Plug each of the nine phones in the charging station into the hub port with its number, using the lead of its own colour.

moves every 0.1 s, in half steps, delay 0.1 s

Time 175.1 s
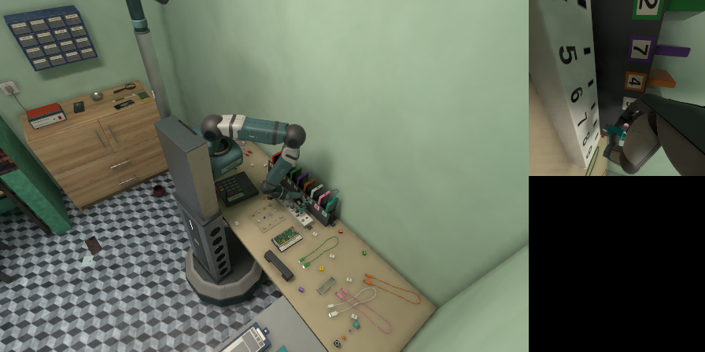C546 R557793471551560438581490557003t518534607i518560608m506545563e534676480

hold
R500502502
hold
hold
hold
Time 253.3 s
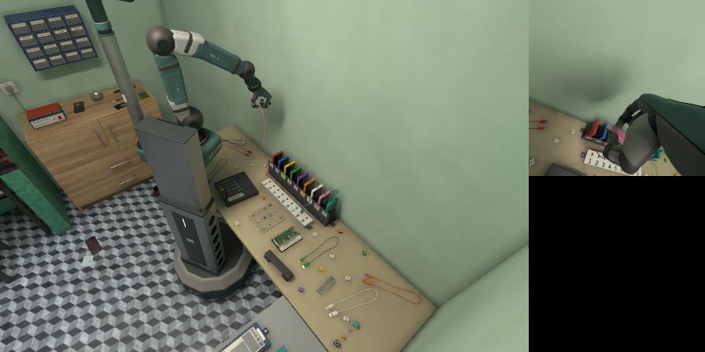C546 R497690551479598499592520533004t519533606i518558608m507546563e412592504

R500504498
R500504498500498498500
hold
R500504500
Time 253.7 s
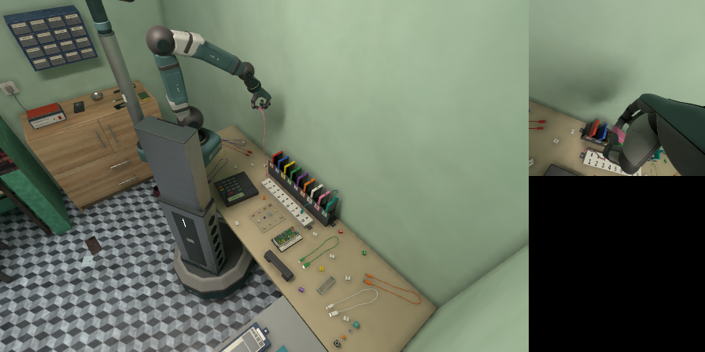C546 R497691551480598498592519534004t519533606i518558608m507546563e412592504

hold
hold
hold
hold
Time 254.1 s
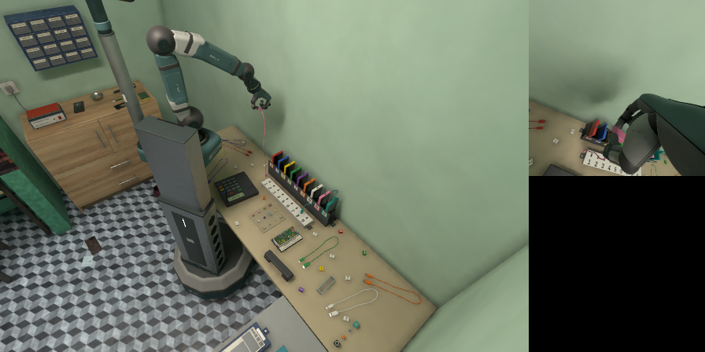C546 R497692551481598498592519534004t519533606i518558608m507546563e413592504

hold
hold
hold
hold
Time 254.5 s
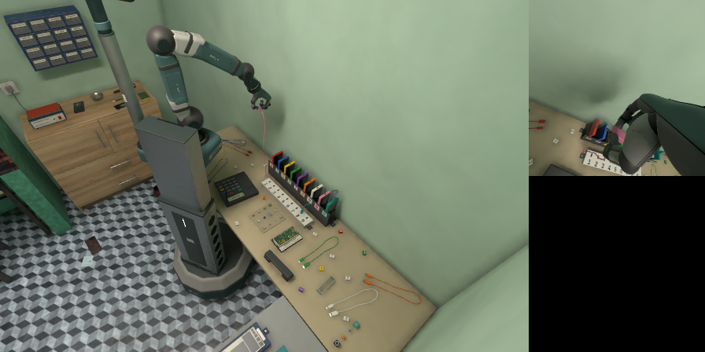C546 R497692551481598498592519534004t519533606i518558608m507546563e412592504

hold
hold
hold
hold
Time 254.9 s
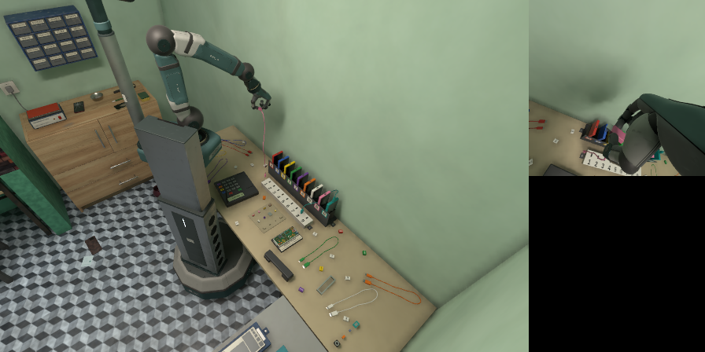C546 R497692551481598498592519534004t519533606i518558608m507546563e412592504

hold
R502486496500504504500
R501474492499510510500
R503472488497512512500
